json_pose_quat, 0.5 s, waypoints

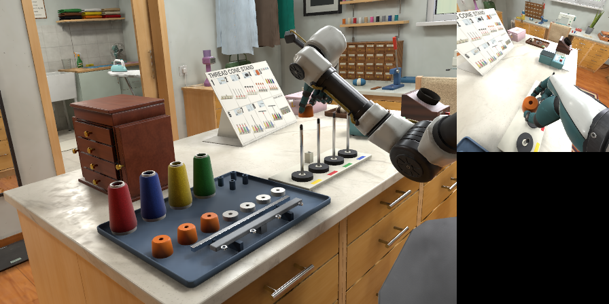R 532 -540 196, 47 -2 -88, -5 -100 0, 20, tips 15 23 124, 15 70 125, 6 45 63, -10 42 56, -22 42 51. Base. Camera 65 473 416, 56 -77 -29, -82 -57 -7
{"arm": {"position": [0.532, -0.540, 0.196], "rotation": [0.006, 0.970, -0.023, 0.242], "gripper": 0.020, "thumb": [0.015, 0.023, 0.124], "index": [0.015, 0.070, 0.125], "middle": [0.006, 0.045, 0.063], "ring": [-0.010, 0.042, 0.056], "little": [-0.022, 0.042, 0.051]}, "base": [0.000, 0.000, 0.000]}

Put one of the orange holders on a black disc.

{"arm": {"position": [0.476, -0.706, 0.207], "rotation": [-0.014, 0.969, 0.058, 0.241], "gripper": 0.004, "thumb": [0.016, 0.037, 0.121], "index": [0.017, 0.057, 0.122], "middle": [0.006, 0.044, 0.063], "ring": [-0.010, 0.041, 0.057]}}
